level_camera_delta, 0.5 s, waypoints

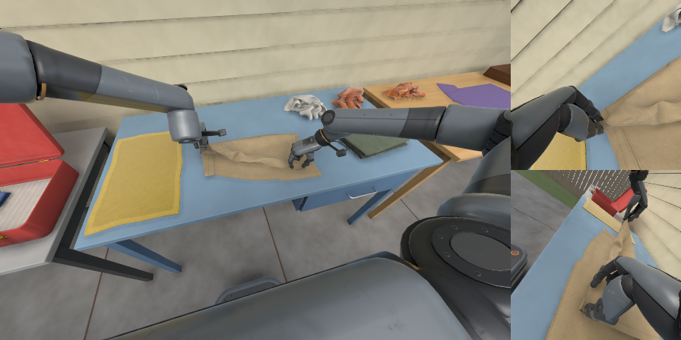R 177 541 456, -1 100 0, -100 -1 8, 18, tips 17 23 123, 26 70 125, 6 44 75, -13 40 67. L -193 448 474, -3 99 12, 26 12 -96, 0, tips 17 -41 124, 24 -57 126, 6 -58 125, -13 -49 121. Base. Head -14 52. Camera 1390, 0 78 62, 100 0 0

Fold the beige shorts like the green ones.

R500508499500500500499t500500500i500500500m500500499r500500499 L500500500500500500499t504469485i498520491m500512495r500500500 B500500500
